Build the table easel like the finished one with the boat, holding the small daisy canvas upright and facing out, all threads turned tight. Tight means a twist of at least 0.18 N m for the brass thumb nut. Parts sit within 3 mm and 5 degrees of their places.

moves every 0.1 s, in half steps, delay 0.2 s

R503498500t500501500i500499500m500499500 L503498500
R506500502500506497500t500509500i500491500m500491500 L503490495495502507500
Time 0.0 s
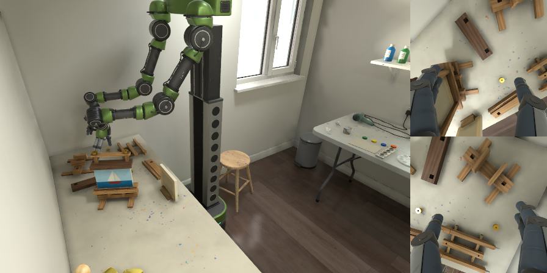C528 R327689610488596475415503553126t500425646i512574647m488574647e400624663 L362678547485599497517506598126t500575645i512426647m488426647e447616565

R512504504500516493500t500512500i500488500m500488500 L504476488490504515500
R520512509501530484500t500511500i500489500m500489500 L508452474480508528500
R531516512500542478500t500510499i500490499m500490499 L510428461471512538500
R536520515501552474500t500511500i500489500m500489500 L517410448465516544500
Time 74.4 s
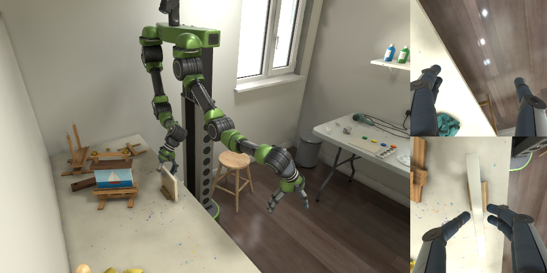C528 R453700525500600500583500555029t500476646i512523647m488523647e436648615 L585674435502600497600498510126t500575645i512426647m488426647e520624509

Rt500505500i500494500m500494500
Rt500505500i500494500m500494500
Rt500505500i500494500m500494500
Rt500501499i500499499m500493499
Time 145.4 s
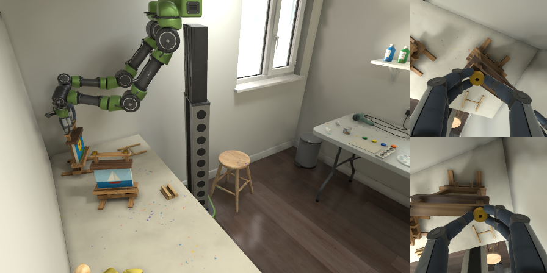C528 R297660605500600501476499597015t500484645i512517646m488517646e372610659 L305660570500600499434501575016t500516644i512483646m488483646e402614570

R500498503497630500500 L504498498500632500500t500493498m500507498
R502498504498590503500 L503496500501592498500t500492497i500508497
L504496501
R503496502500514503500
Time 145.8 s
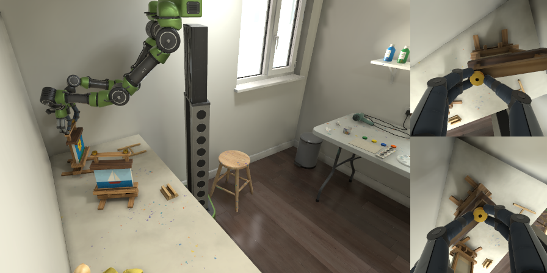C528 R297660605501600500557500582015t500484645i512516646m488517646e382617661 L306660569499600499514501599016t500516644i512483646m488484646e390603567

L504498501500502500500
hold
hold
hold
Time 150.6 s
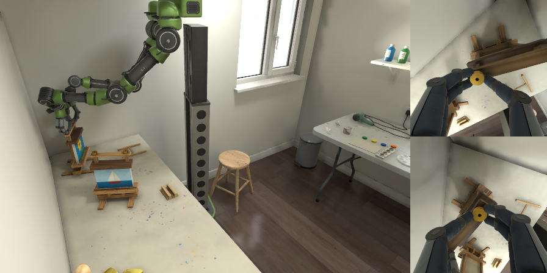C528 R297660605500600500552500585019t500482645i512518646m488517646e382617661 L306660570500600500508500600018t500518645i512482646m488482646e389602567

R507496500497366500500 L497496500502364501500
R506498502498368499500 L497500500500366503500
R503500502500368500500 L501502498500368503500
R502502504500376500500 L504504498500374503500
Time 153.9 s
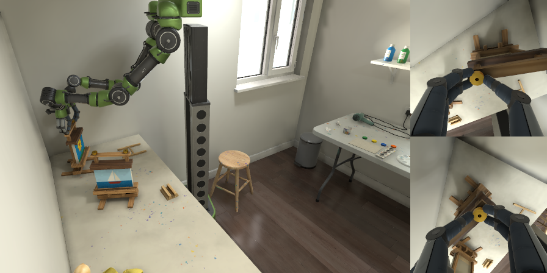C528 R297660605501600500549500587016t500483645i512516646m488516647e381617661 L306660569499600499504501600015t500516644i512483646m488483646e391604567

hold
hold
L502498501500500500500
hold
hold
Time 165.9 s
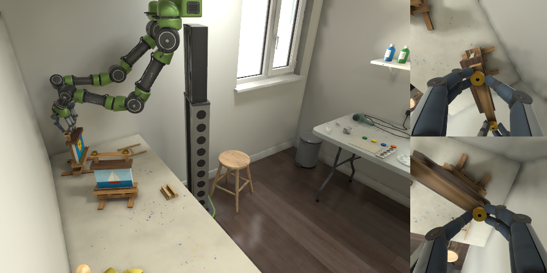C528 R298660605500600500419500559019t500481645i512518646m488517646e362599654 L305660569500600500401500514019t500519645i512483647m488482647e408618574

R502496497500596500500t500508497i500494498m500494498 L501498506498598499500t500492497i500506497m500505498
R501498498500624500500t500509497i500493498m500492497 L504496505500628500500
R500496497500634500500t500509497i500492498m500491497 L504496505500638500500i500507498m500505499
R498496499499638502500 L507496505502642501500
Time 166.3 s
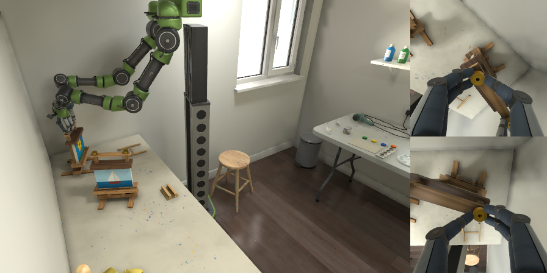C528 R298660605500600500448500585017t500483645i512517646m488517647e366605656 L305660569501600499414501551016t500517644i512484646m488484646e406617573

R498496499497638500500m500491497 L507496505502642501500m500506498
R499498502497638500500 L504496501502642501500t500493498i500509497m500507498
R502498504497630500500 L504496498502632501500
R502498504499590502500 L503496500503592500500
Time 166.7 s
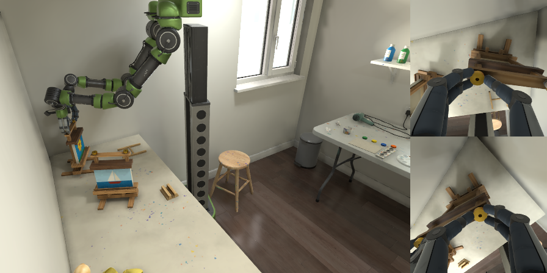C528 R297660605500600500529500596016t500484644i512517647m488517646e378615661 L306660570500600499483501599016t500517644i512484646m488484646e396609568

L504496501t500492497
R502498501500514503500
hold
hold
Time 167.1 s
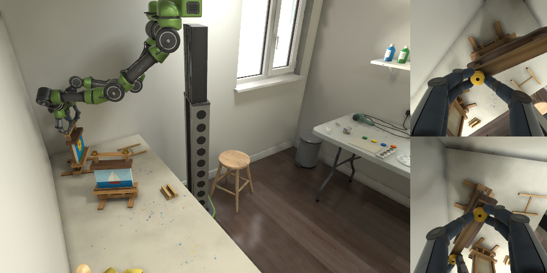C528 R297660605500600499571500570016t500484645i512516646m488516646e384618661 L306660569500600501533500594016t500517644i512484646m488484646e386599567

hold
hold
hold
L502496501
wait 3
R503498500500488500500t500504499i500496499m500495499 L503496502500490500500t500496499i500504499m500503499
R503496500500470500500t500499500i500499500m500499500 L505494503500472500500t500501500i500501500m500501500
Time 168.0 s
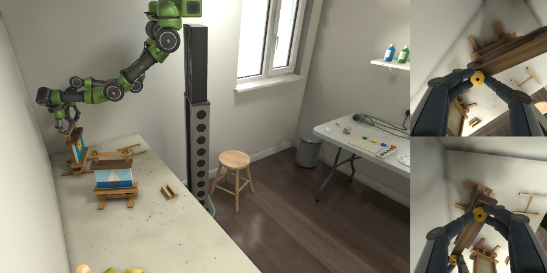C528 R297660605499600500572501570016t500484645i512516646m488516646e384618661 L306660569500600500533500594016t500517644i512484646m488484646e386598567

R504496498500434500500t500498500i500502500m500502500 L502494504499432502500t500502500i500499500m500499500
R504494498500398500500t500498500i500503500m500503500 L502492504499396502500t500502500i500498500m500498500
R506494499500374500500t500498500 L500494503500372500500
R506494499500366500500m500502500 L499494502502364501500i500498500
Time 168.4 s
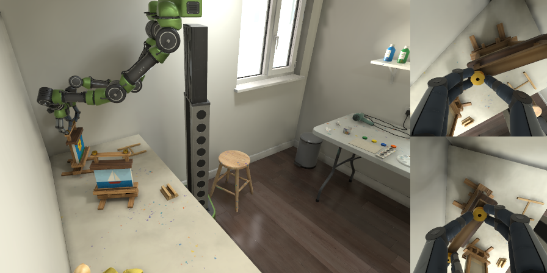C528 R297660605500600500559500581018t500482645i512518647m488517647e383618661 L306660569500600500517500599018t500519645i512484647m488483646e389602567

R507496500500366500500 L497498500502364501500
R506498502498368499500t500500499 L497500500502366501500
R502500504498370499500t500501500 L501502498502366501500
R501502506498378499500t500501500m500501500 L504502498500374503500m500500499
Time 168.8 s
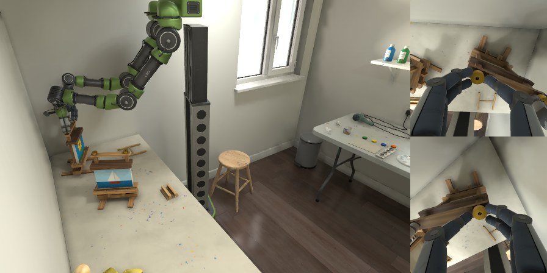C528 R298659605499600501484499599023t500480645i512520647m488520647e373611659 L305659569500600499440501580021t500520645i512481647m488481646e401612570

R502500504498414499500t500499501i500501500 L504502498500414503500
L503500500500456503500
hold
R503498500500498500500t500499500
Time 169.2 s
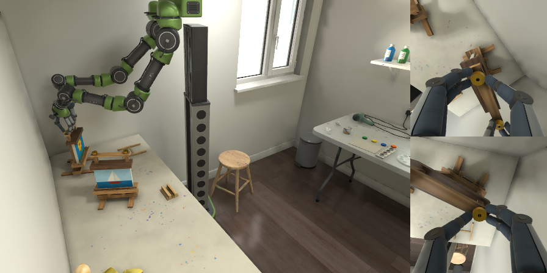C528 R298660605500600499422500563023t500480645i512520647m488520647e363601654 L305660569500600500402500519021t500520645i512481647m488481646e408618574

Rt500499500
Rt500499500
hold
hold
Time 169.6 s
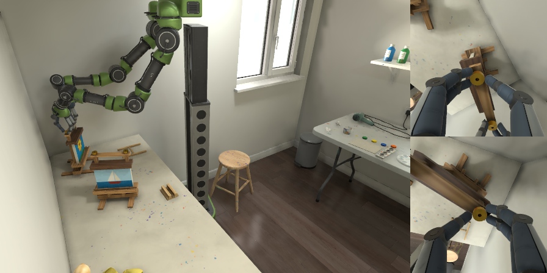C528 R298660605500600499419501558025t500479645i512521647m488521647e362599654 L305660569499600500401499513022t500520645i512481647m488481646e409618574

hold
L504500501
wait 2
L502498501t500501500i500499500m500499501
hold
Lt500502501i500498500m500499501
Rt500505500i500494500m500495500 Lt500497501i500504500m500504500
R503498502 L502498501498502499500i500505500m500505500
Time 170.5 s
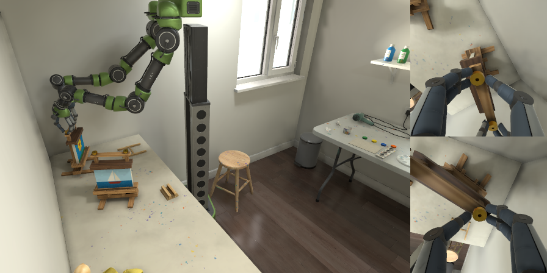C528 R298660605500600499419501559025t500479645i512521647m488521647e362599654 L305660569499600500401499513023t500521645i512480647m488480646e409618574

R503498502500504503500t500502500i500498500m500498500 L502498501498504499500t500498500i500502500m500502500
R504498501500508500500t500503499i500497499m500497499 L499496502500510500500t500497498i500502499m500502499
R503498500500536500500t500507497i500494498m500494498 L499496502500536500500t500493497i500505498m500505498
R502496497500576500500t500510496i500492497m500492497 L499496504500578500500t500490496i500508497m500508497
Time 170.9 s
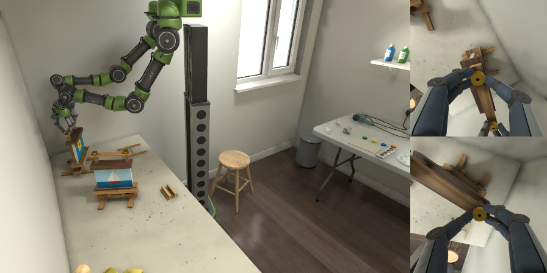C528 R298660605500600500420500560019t500482646i512518647m488518647e362600654 L305660569500600500401500515019t500519646i512483647m488483647e408618574

R502496497500612500500 L501496506500614500500
R501496498500632500500t500510497i500492497m500492497 L503496507500634500500i500508497
R500496497497638500500t500509497 L507496505502640501500
R498496499497638500500 L508496506502642501500m500508498
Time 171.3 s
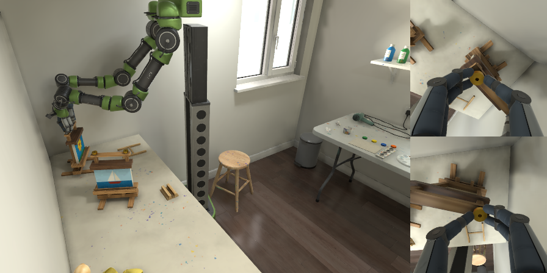C528 R298660605500600501456499590016t500484644i512516646m488516646e367606657 L305660569501600499420501559015t500516644i512483646m488484646e405616572

R500496500497638500500 L508496503502642501500
R500498503499638502500 L504496501502640501500
R500498503499612502500 L504496498503614500500
R500498503499566502500 L503496500503568500500
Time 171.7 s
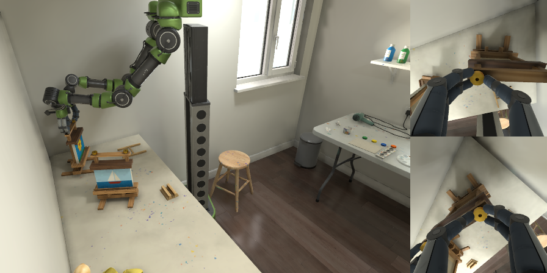C528 R297660605501600500529500596015t500484645i512516646m488516646e379615661 L306660570500600499483501599015t500516644i512484646m488484646e395607568

R502498501499526502500
hold
hold
hold
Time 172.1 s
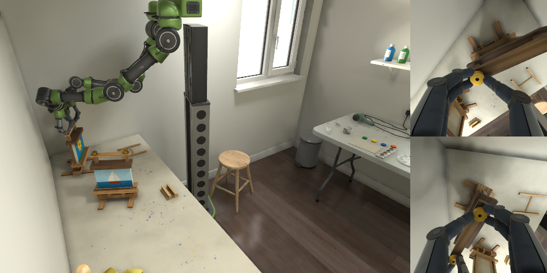C528 R297660605500600499572501570015t500484645i512516646m488516646e384618661 L306660569500600501534500594015t500516644i512484646m488484646e386598567

hold
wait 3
R502496501500488500500t500504499i500496499m500496499 L503494502500488500500t500496499i500504499m500504499
R503496500502472501500t500501500i500499500m500499500 L503494502500472500500t500499500i500501500m500501500
R503494500502434501500t500499500i500502500m500502500 L503494502499434502500t500501500i500498500m500499500
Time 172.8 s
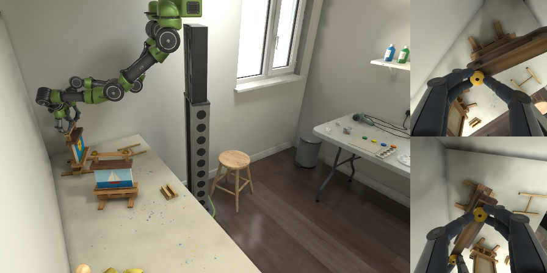C528 R297660605500600499571501570015t500484645i512516646m488516646e384618661 L306660569500600500533500594015t500516644i512484646m488484646e386598567

R504494498500398500500t500498500i500503500m500503500 L502492504499396502500t500502500i500497500m500497500
R506494499500374500500t500498500 L500494503500372500500
R506494499499366502500m500502500 L499494502502364501500
R507496500499366502500 L497498500502364501500
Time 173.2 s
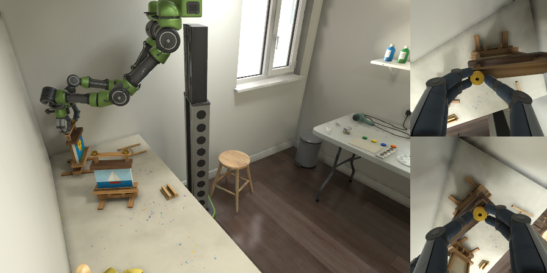C528 R297660605500600501535500594021t500481645i512519647m488519647e381617661 L306659570499600499489501599021t500519645i512481646m488481647e392605568

R506498502498368499500t500499500i500501500 L497500500502364501500m500501499
R505502503498370499500 L501502498502366501500
R502502504498376499500t500498500 L504502498500374503500
R502500504500414500500 L504502498500414503500
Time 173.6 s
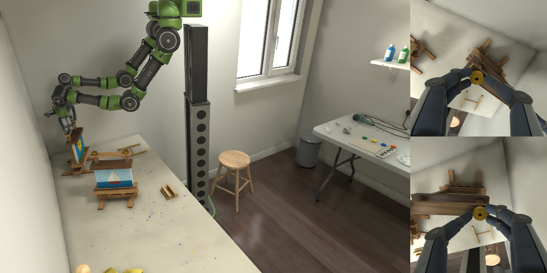C528 R298659605499600500455499589023t500480645i512520647m488520647e371609658 L305659569501600500419501558021t500519645i512480646m488480647e403614571

R503498502500456500500 L503500500500456503500
Rm500501500
hold
hold
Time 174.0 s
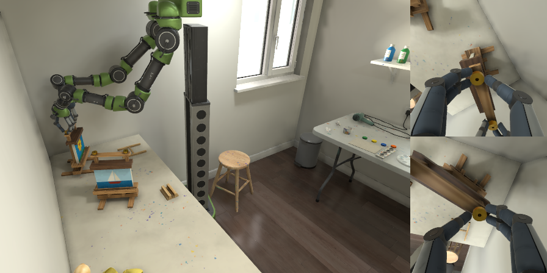C528 R298660605499600499419500559024t500479645i512521647m488520647e362600654 L305660569499600500401499514021t500519645i512480646m488480646e408618574

hold
hold
L503500502
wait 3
Rt500504500i500495500m500496500 L503498500t500497500i500504500m500503500
R503498500500502500500t500505500i500494500m500495500 L503498500500502500500m500504500
R503496500500506500500m500495500 L503498500500508500500i500504500
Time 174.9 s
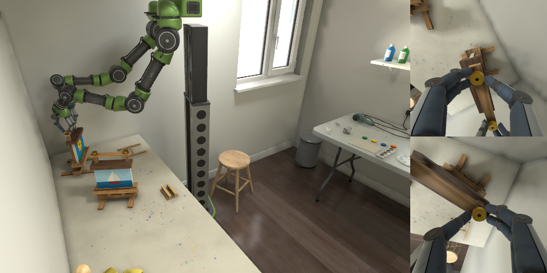C528 R298660605499600499419500558025t500479645i512521647m488521647e362600654 L305660569499600500401499513021t500519645i512480646m488481646e409618574

R506496499500518500500t500502499i500498499m500498499 L500498500500518500500i500501500m500501500
R504496498500556500500t500505498i500495498m500497499 L500498503498556499500t500495498i500503499m500503499
R502496497500596500500t500508497i500493497m500495498 L501498506498598499500t500491496i500506497m500506497
R501498498500624500500t500508497m500494498 L503498507500628500500t500493497m500505498
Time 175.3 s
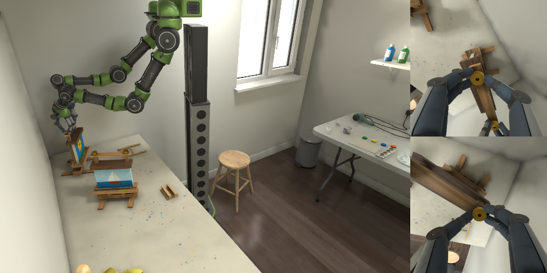C528 R298660605499600500421500562018t500482646i512517647m488517647e363600654 L305660569500600500402500518018t500518645i512483647m488482646e408618574

R500496497498636499500t500509497i500492497m500493498 L504496505502638501500t500492497i500507497m500506498
R498496499497638500500i500491497 L507496505502642501500m500507498
R498496499497638500500t500507498i500493498m500494498 L508496503502642501500i500508498
R500498503497638500500t500508497i500492497m500493497 L504496501502640501500t500492497
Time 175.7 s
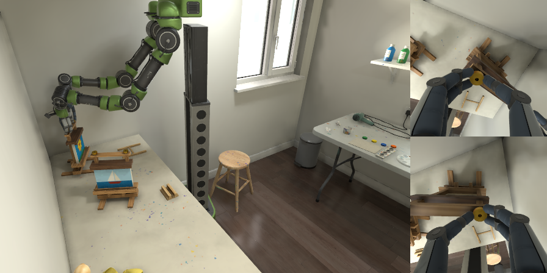C528 R297660605500600501476499597016t500484645i512516647m488517646e372610659 L305660569501600499434501575016t500516644i512483646m488483646e402613570

R502498504497630500500t500509497i500491497m500492497 L504496498502632501500
R502498504499590502500 L503496500501592498500m500507498
R502496501499544502500m500493498 L504496501501546498500
Rt500506498i500494498m500496499
